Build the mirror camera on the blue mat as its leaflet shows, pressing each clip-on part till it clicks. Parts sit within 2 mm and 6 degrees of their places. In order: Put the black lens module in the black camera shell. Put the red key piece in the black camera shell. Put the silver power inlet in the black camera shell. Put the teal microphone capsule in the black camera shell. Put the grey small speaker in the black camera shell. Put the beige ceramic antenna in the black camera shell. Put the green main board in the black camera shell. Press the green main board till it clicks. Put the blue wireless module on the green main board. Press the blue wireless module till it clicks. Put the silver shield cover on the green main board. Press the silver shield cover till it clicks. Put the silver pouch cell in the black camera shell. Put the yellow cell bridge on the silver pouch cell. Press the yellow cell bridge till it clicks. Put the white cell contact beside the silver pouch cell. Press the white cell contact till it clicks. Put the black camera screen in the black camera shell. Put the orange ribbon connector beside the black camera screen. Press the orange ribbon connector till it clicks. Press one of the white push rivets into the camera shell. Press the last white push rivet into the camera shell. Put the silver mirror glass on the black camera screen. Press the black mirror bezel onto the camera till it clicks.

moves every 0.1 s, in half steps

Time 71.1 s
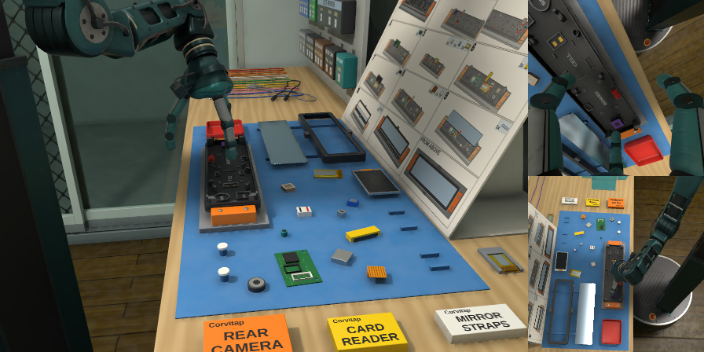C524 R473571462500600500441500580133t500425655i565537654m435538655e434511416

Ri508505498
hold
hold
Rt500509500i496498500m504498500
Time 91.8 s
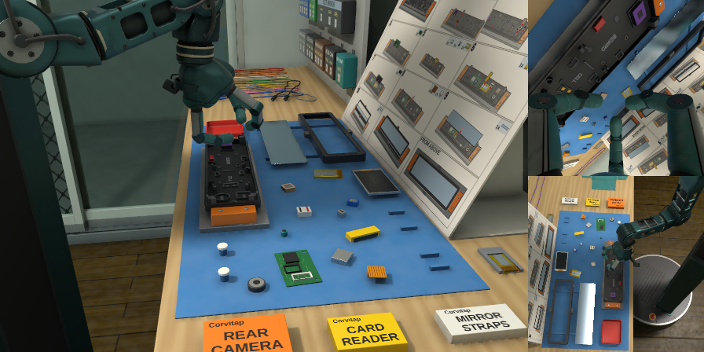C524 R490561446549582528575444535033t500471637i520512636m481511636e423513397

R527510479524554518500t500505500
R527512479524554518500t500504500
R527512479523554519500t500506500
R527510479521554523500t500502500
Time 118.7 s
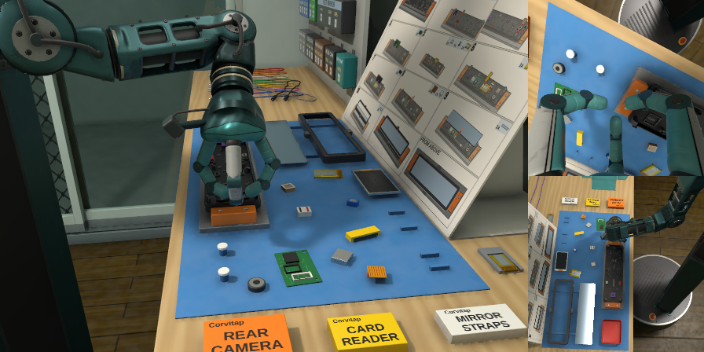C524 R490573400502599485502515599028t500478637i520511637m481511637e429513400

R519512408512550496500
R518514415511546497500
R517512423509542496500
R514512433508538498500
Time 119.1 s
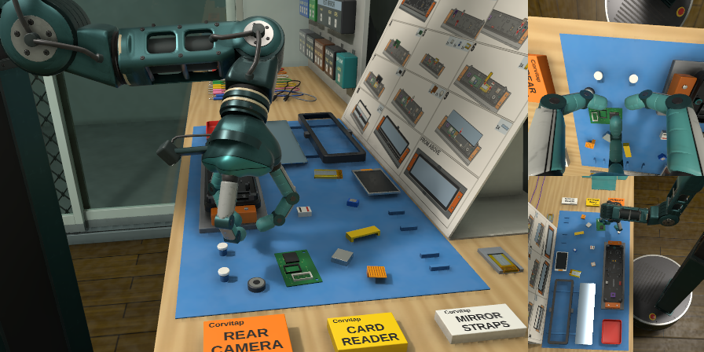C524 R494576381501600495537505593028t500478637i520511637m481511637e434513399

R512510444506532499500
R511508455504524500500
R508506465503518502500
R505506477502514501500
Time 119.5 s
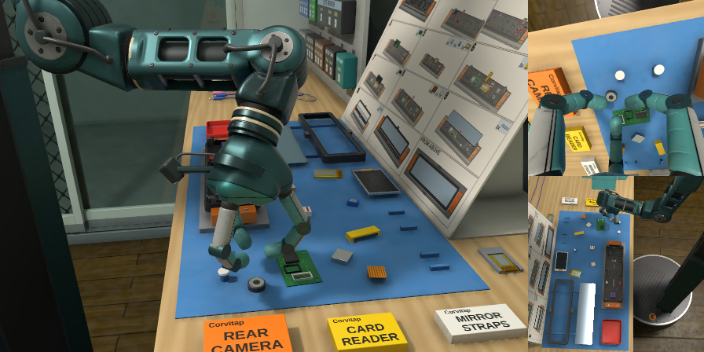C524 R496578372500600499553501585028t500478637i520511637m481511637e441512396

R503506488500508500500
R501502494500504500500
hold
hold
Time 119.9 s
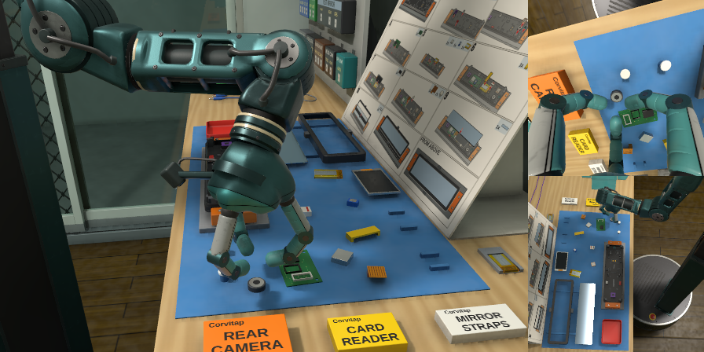C524 R496579369500600500558500581028t500478637i520511637m481511637e442511396

hold
R502506501
R502514501
R502524501
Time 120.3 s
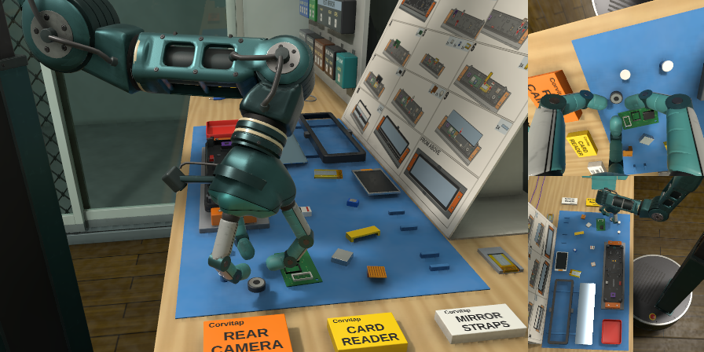C524 R497581369500600500558500582028t500478637i520511637m481511637e443511396

R502530501
R503526499
R503520499
R500516500
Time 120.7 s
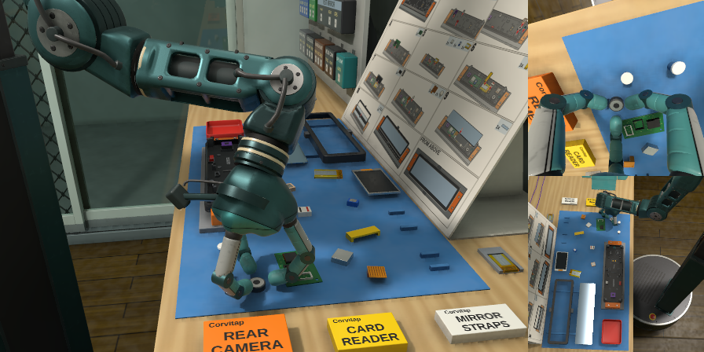C524 R497587369500600500558500582028t500478637i520511637m481511637e445511395

R499510502
R500504500
hold
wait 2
Rt500506500i495497500m505497500
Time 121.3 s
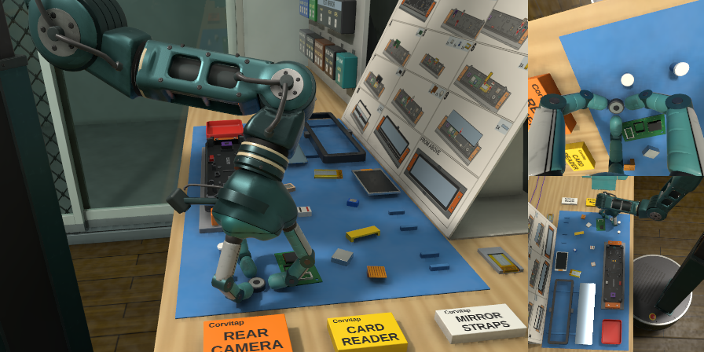C524 R497587369500600500558500582028t500478637i520511637m481511637e445511395

hold
Rt500505500m505497500
Rt500504500i495497500m505497500
Rt500500499i498499499m502499499
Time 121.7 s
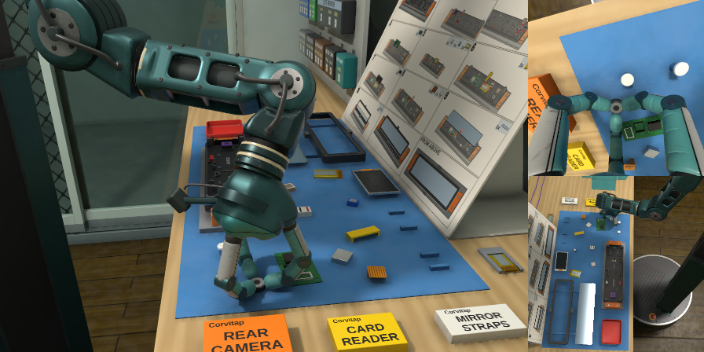C524 R497587369500600500558500582018t500483637i515509638m485508638e445511395

Rt500501497i496497496m504498496
R500498500t500502497i495497495m505497495
R500488500i496497497
R500470500i495497497
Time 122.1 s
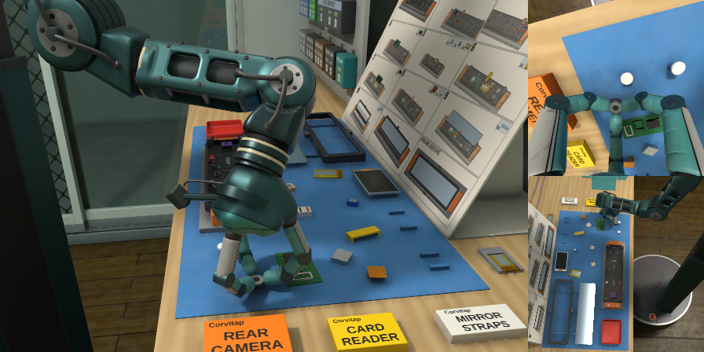C524 R497586369500600500558500581017t500482636i515508636m486508636e445511395

R499454502t500504498m505497497
R496454510498510492500i494496496m506496496
R492468521493530481500t500505497
R488482528492542471500
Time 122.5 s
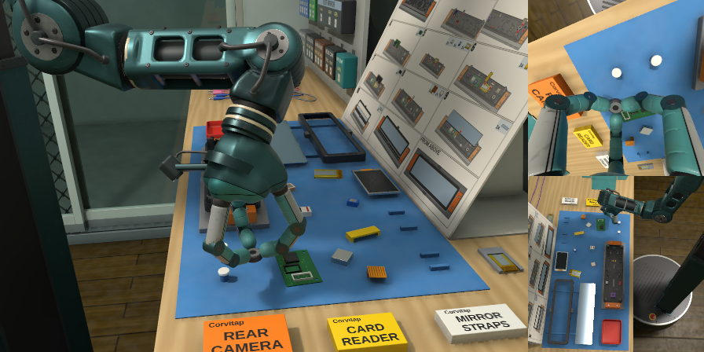C524 R496577372507600497566498575017t500482636i515508636m486508636e439512397

R488490530494542461500
R487494532499542457500
R486496534504544460500
R486494534513548468500
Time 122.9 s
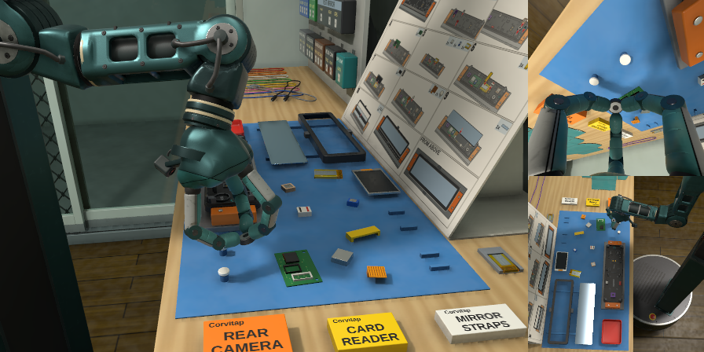C524 R494575379534593488583476550017t500482636i515508636m486508636e424513399

R487492536520552475500
R488492538526554481500
R489492540530552486500
R487492539532552490500
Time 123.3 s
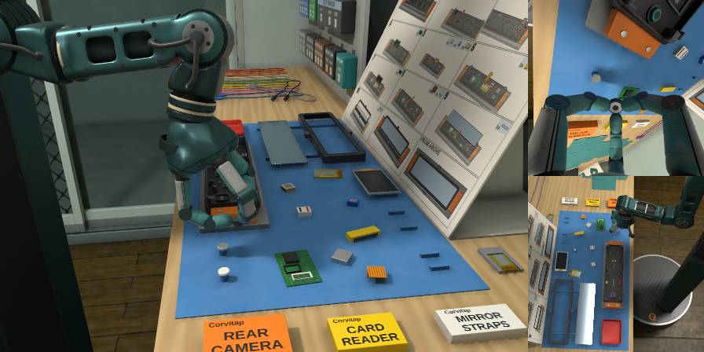C524 R491573388544589489590456502017t500482636i515508636m486508636e417512399

R487492539533552492500
R487492539534552495500i494495496m506496496
R487492539534552498500i494495496m506496496
R490496539534552502500i494495496m506495496
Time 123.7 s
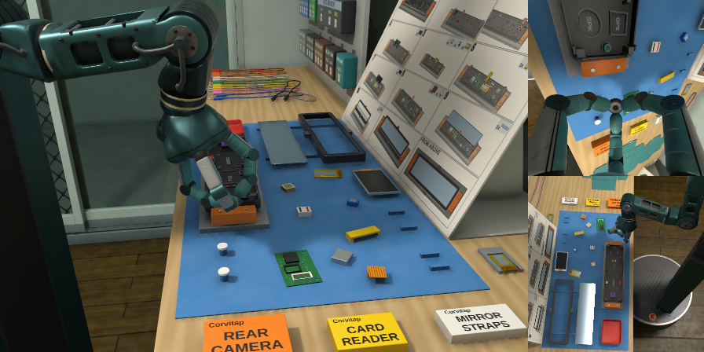C524 R488572397543590494580459457017t500482636i515508636m486508636e413512400

R490498539532552506500i494495496m506495496
R490500539529554511500i494495496m506495496
R490500539527554517500i494495496m506495496
R490500539524552522500i494495495m506495495
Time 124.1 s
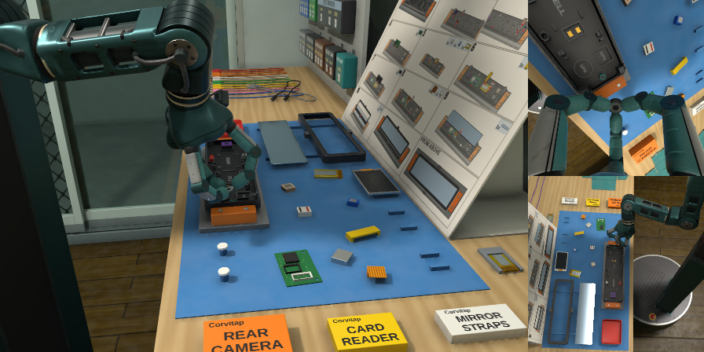C524 R486572406532595498557479421017t500482636i515508636m486508637e412512400

R491500537516552527500i494495495m506495495
R492502535510550532500i494495495m505495495
R493502533503548537500i494494495m505495495
R493502531498546534500i494494496m505495496
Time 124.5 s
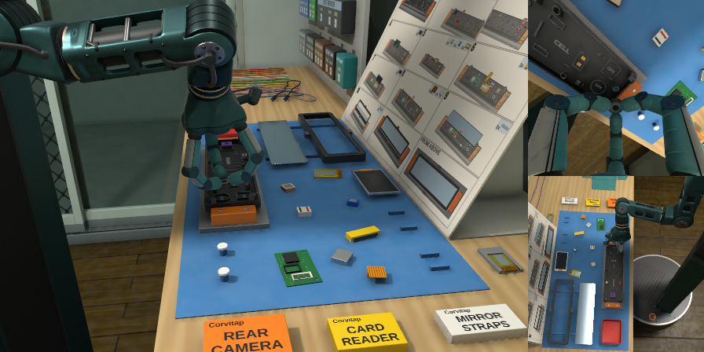C524 R484572414506600495527494404017t500482636i515508636m486508636e418513399

R494502529496544526500i494494496m505495496
R492502528495542516500i495494495m505495496
R491500525496538507500i494494495m505495496
R493508519499530502500i495494495m505495496
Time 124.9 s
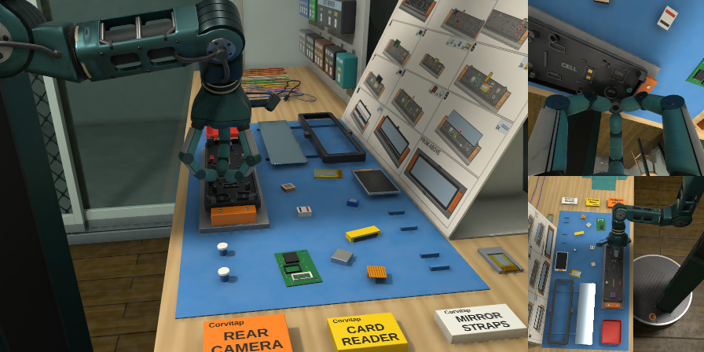C524 R482573420494599492498492400017t500482636i515508636m486508636e420513398

R495522511500518500500i495494495m505495496
R497528505498508499500i495494495m505495496
R499522502i495494495m505495496
R500512500i495494496m505495496
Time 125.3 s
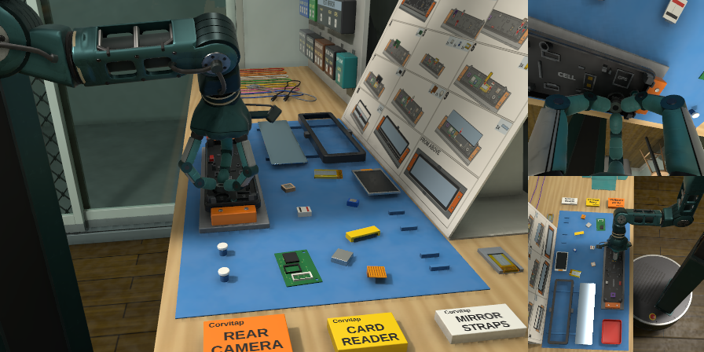C524 R481578421493599491492491401017t500482636i515508636m486508636e419513398

Ri495494496m505495496
Ri495494496m505495497
R500500500i495494496m505495497
Ri495494496m505495497
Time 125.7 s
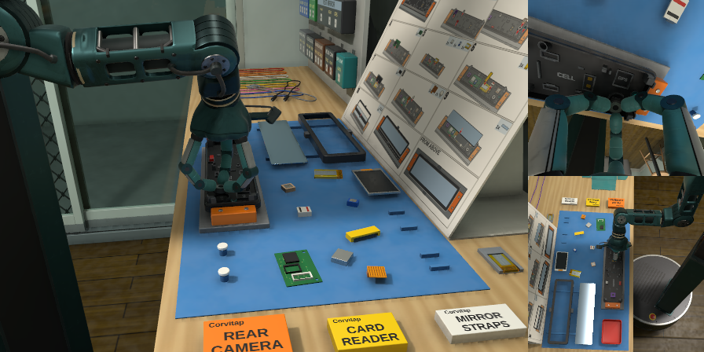C524 R481578421494599492492491401017t500482636i515508636m486508637e418513398

R500502500i495494496m505495496
R501506498i495494496m505495496
R501510498i495494496m505495496
R501514498i495494496m505495496
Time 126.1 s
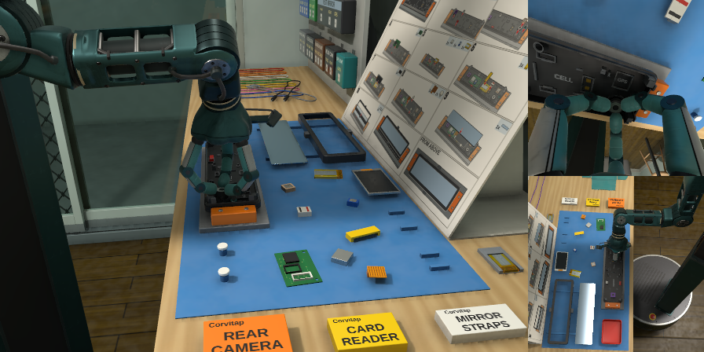C524 R481580420493599492492491401017t500482636i515508636m486508637e419513398

R498512499i495494496m505495496
R500508500i495494496m505495496
Ri495494496m505495496
R502502501i495494496m504495496
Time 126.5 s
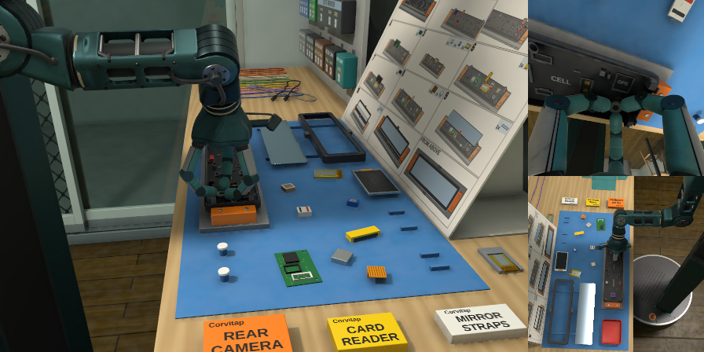C524 R481581420493599492492491401017t500482636i515508636m486508637e419513398

Ri495494496m504495496
R501502503i495494495m504495496
Ri495494496m504495497
Ri495494496m504495497
Ri495494496m504495497
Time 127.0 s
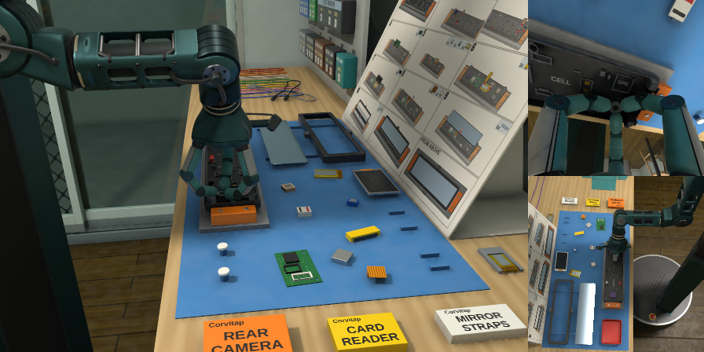C524 R481581420493599492492491401017t500483636i515508636m486508636e419513398

Rt500503498i497497498m502497498
Rt500499500i499500500m501500500
R502500501i501500500m499501500
Rt500498500i502501500m498501500
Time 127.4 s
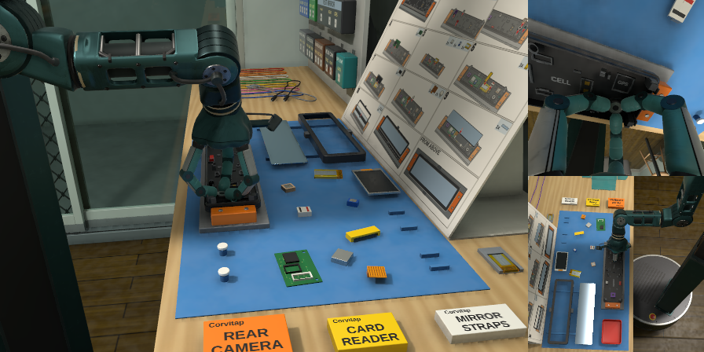C524 R481581421493599492492491401018t500482636i515508636m486508636e419513398

Rt500497500i503502500m497501500
hold
Rm498501500
hold
Rm498501501
hold
R500498500
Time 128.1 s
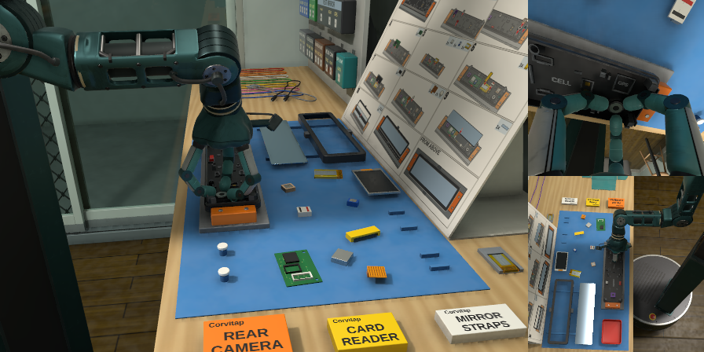C524 R482581421494599492492491401024t500479636i518510636m483510636e419513398

R500494500
R500486500
R500478500
R500474500
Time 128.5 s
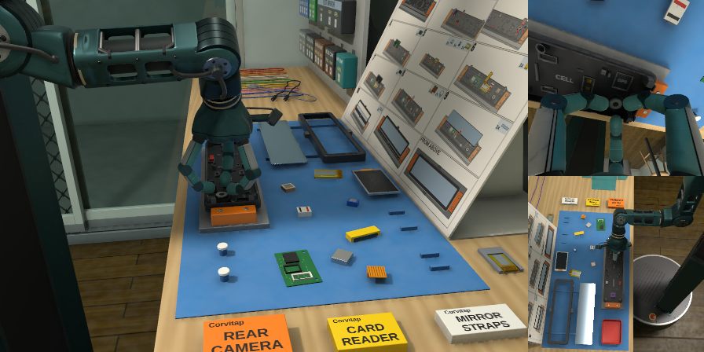C524 R482579421494599492492491401025t500479636i518510636m482510636e419513398

R498476499
R498482499
R500488500
hold
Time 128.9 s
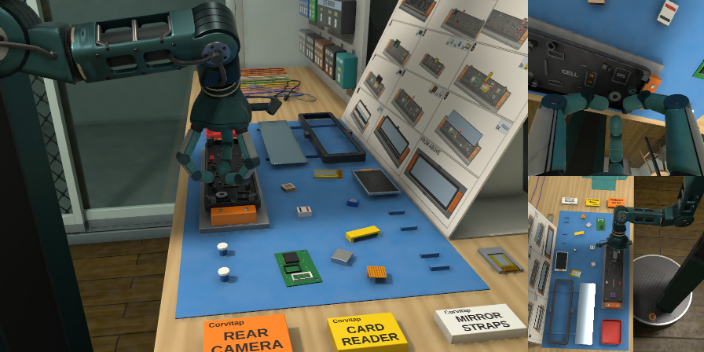C524 R482574421494599492492491401025t500479636i518510636m482510637e418513398

R502498501
hold
hold
hold
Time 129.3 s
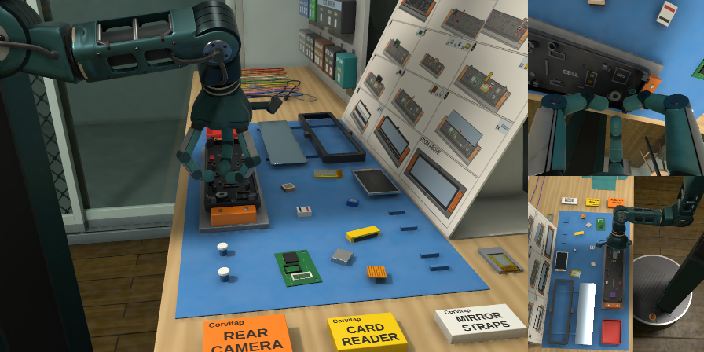C524 R482574421494599492492491401025t500479636i518510636m482510637e419513398

R505498503500496500500t500496501i504502500m497502500
R511498509503490499500
R519498514504480500500t500497500
R531500519504470500500
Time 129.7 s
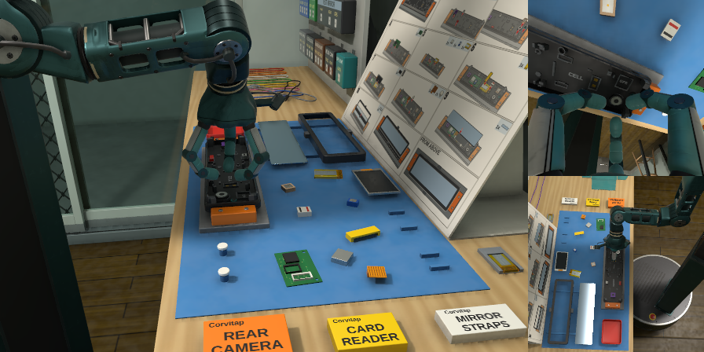C524 R484573422494600493500493400032t500475637i521512636m479512637e422513398

R542500526504460500500
R550502533507452500500
R555502537507448500500
R555500537506446499500
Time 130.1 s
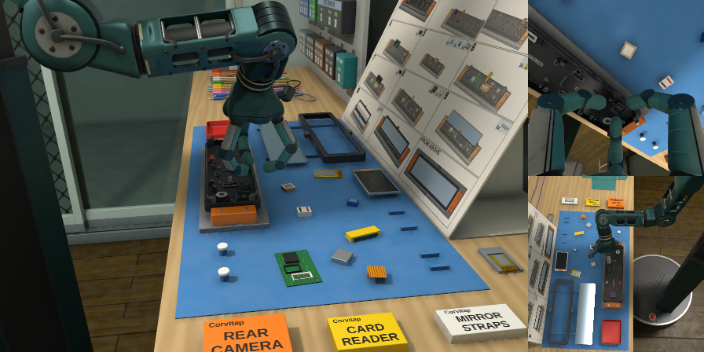C524 R495574429497600495534497406033t500475636i521512637m479512637e438512401

R552500535506448499500
R546502531506454499500
R541508528506460499500
R535514524504466498500
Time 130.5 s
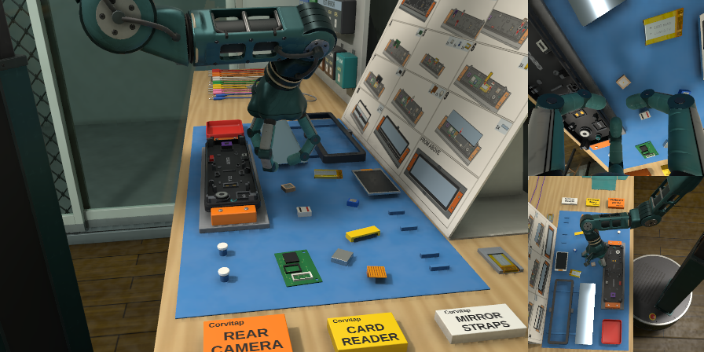C524 R506575437499600499568500426033t500475636i521512637m479512637e454508407

R527516517503472499500
R520516513503478499500
R515514510501486498500
R507510507501492498500
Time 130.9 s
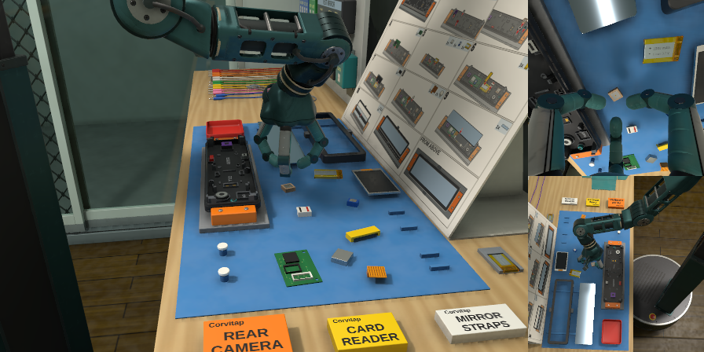C524 R510578440500600500578500437033t500475636i521512637m479512637e463504410

R503504502
hold
hold
hold
R500508500500498500500
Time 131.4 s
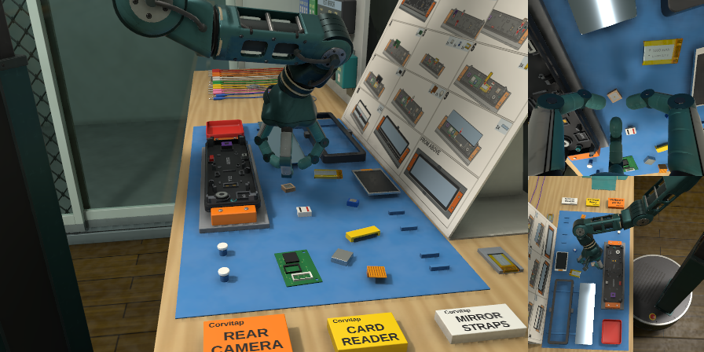C524 R510579440500600500578500438033t500475636i521512637m479512637e463503410

R500516500
R500524500500496500500
R500528500500496500500
R502526501
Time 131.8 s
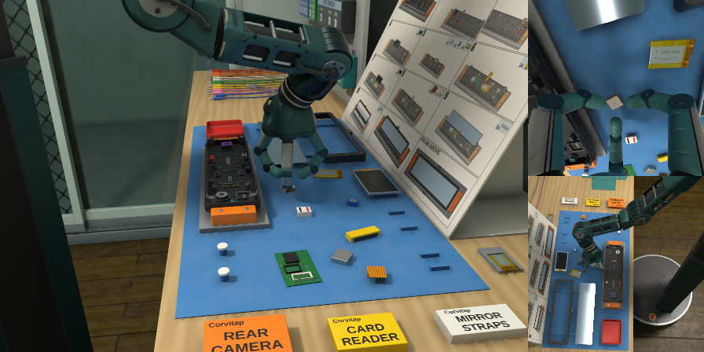C524 R511584440500600500580500440033t500475636i521512637m479512637e466502411

R500522500500498500500
R500516500
R500508500
R500504500
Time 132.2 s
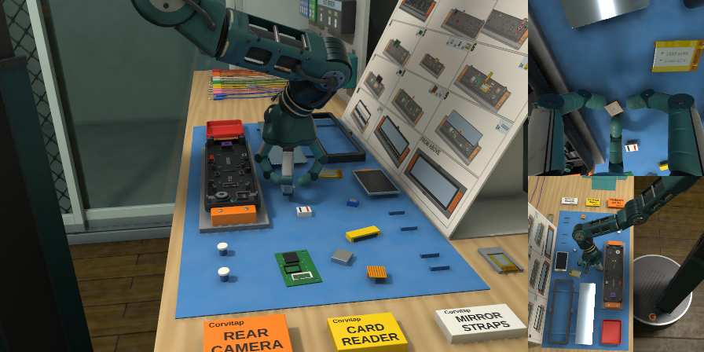C524 R511587440500600500580500441033t500475636i521512637m479512637e468501412

hold
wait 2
Rt500507500i495497500m505497500
Rt500512500i490494500m510494500
Rt500502500i498499499m502499499
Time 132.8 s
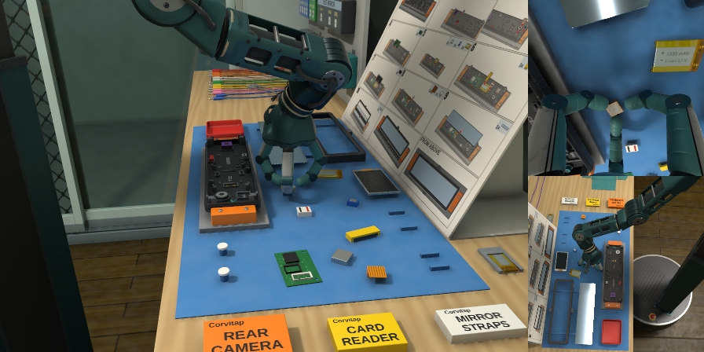C524 R511588440500600500580500441023t500481637i517510637m482510637e468500412

Rt500502498i496498497m504497497
Rt500503497i498499497m506497495
Ri497498498
R500496500
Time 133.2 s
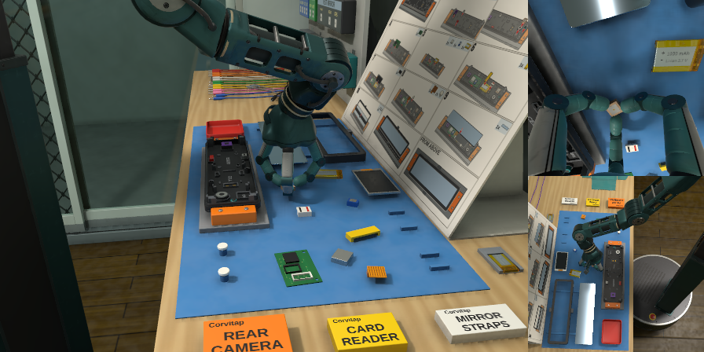C524 R511588440500600500580500441020t500480637i514508634m483510636e468500412

R500488500t500504497
R500478500
R500464500
R493454493498504499500
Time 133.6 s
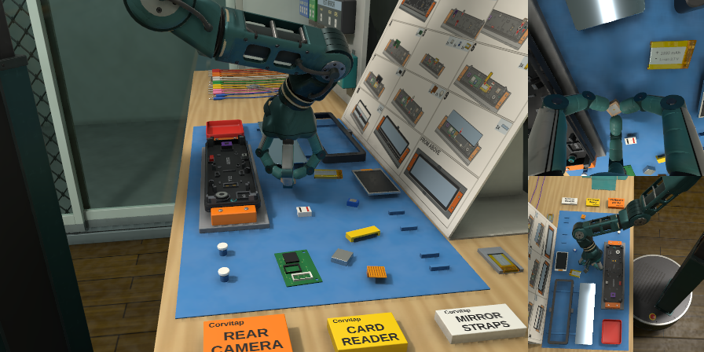C524 R511583440500600500580500441020t500481636i513508634m483510636e465502411

R481448481499510497500
R465452469499516494500
R449470454500520493500
R443484448501524491500
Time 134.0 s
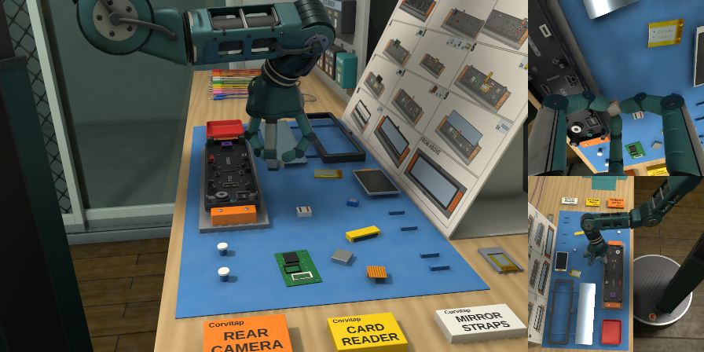C524 R505574435503600499575497434020t500481636i513508634m483510636e450509405

R445494452501524491500
R451502458500520493500
R461508464500516493500
R474514474499512494500
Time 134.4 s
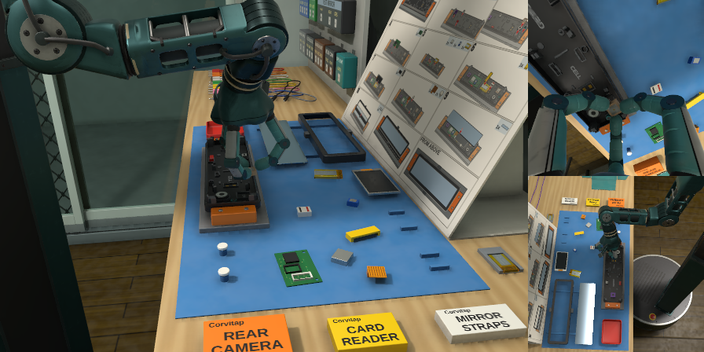C524 R493573424510599499562493422020t500481636i513508634m483510636e433513400

R487522487499506497500
R495524497
R498518499
R500510500
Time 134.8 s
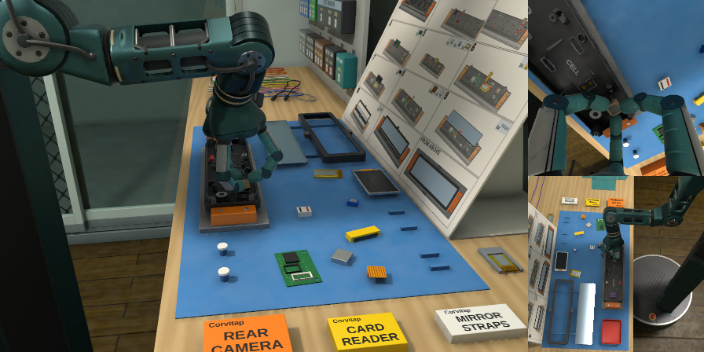C524 R491577422511599499559492420020t500481636i513508634m483510636e430513399

hold
hold
hold
R500504500501502498500
R501508498504504498500
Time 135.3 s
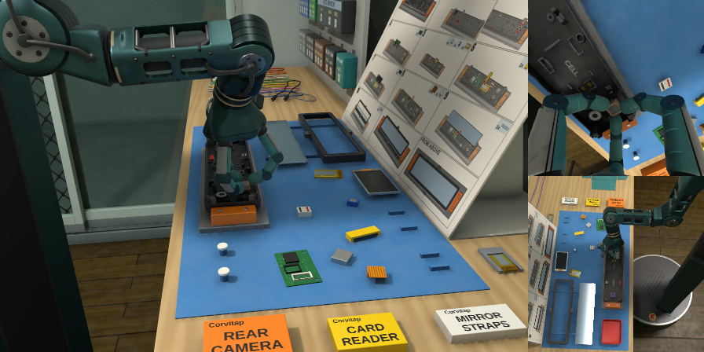C524 R491578422512599499559492420020t500481636i513508634m483510636e430513399

R501512498
R500514500501502498500
R500510500
R498506499
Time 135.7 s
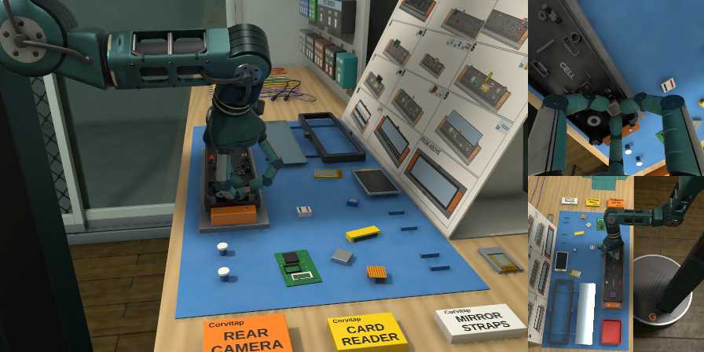C524 R492581422513599500557492419020t500480636i513508634m483510636e429513399

R497504501
hold
hold
R497502501502500501500t500503498m503497498
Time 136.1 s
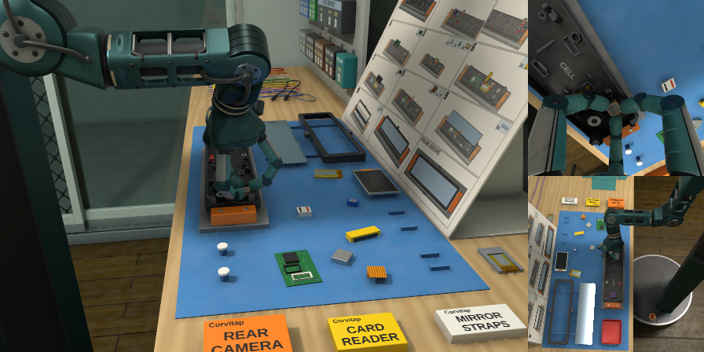C524 R491581422513599500558492419020t500480636i513508634m483510636e429513399

R497500501t500501499m501499499
Rt500499500m499500500
R500498500t500498500i501501500m499501500
R500494500t500497500i502501500m498501500
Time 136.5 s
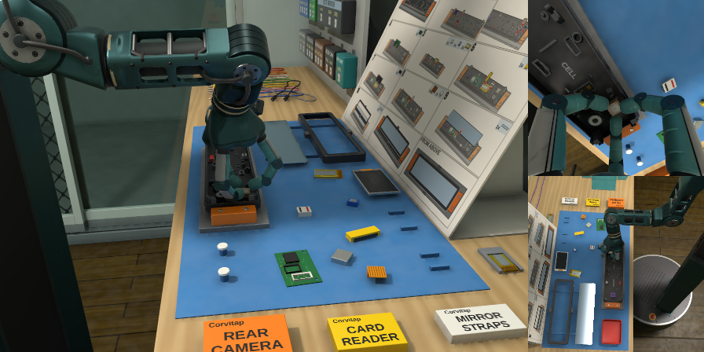C524 R491580422513599500558493419022t500479636i513508634m482510636e429513399

R500490500t500496500i506503501m496502500
R500484500i506503502
R500476500i505503502m498501500
R500474500
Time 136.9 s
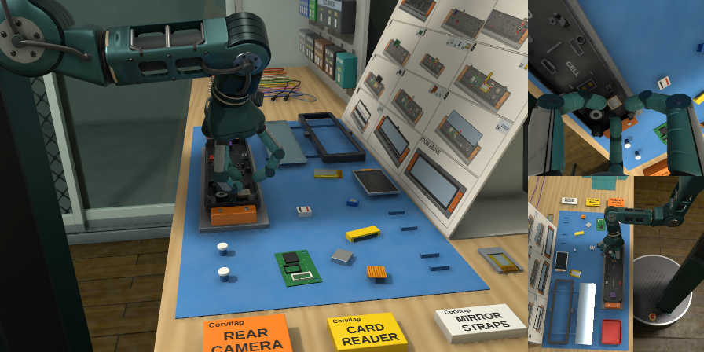C524 R491576422513599500558493419031t500476636i519511635m479512636e429513399

R500478500i502501501
R500484500
R500490500
hold
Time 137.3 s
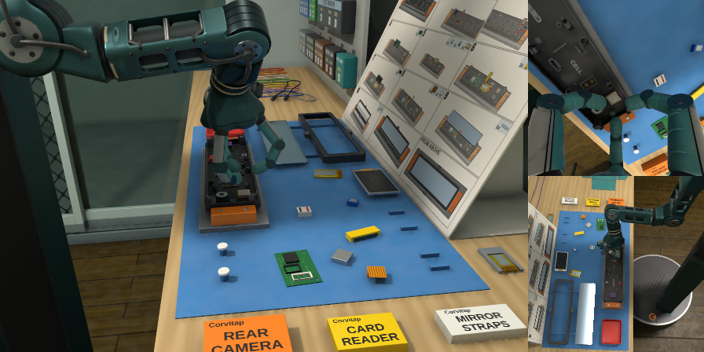C524 R491573422513599500558493419032t500475636i520512636m479512636e428513399

hold
hold
R503500492500504500500t500501500m501499500
R506500483502510501500
R511500471503520502500
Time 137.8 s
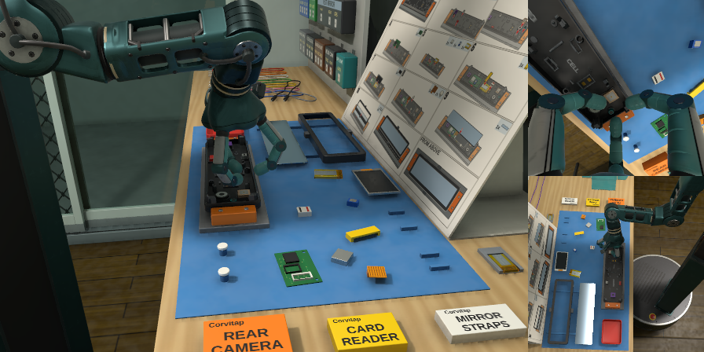C524 R492573421513599500555493416031t500476636i520512636m480512636e428513399

R518500459502528504500
R523502444502536504500
R528502433504544505500
R533502421503552507500
